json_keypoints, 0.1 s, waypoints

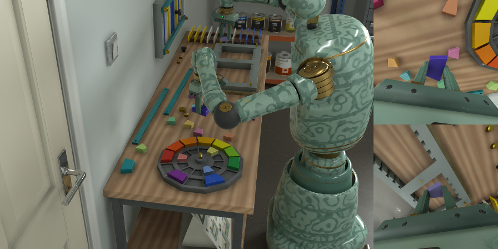R 490 -512 152, 0 -1 -100, 92 -38 0, 32. L 508 110 88, 1 0 -100, 47 88 0, 36. Base. Camera 276 1638 973, 16 -83 -53, -98 -19 -1
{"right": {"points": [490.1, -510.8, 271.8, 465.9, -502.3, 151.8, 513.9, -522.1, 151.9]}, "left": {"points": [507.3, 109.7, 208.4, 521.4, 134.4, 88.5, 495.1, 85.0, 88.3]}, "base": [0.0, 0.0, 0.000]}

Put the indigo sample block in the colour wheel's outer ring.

{"right": {"points": [490.0, -508.8, 271.7, 472.0, -503.9, 151.6, 507.6, -518.6, 151.9]}, "left": {"points": [505.6, 136.8, 217.7, 515.4, 156.8, 97.8, 496.1, 117.3, 97.7]}, "base": [0.3, 0.5, -0.001]}
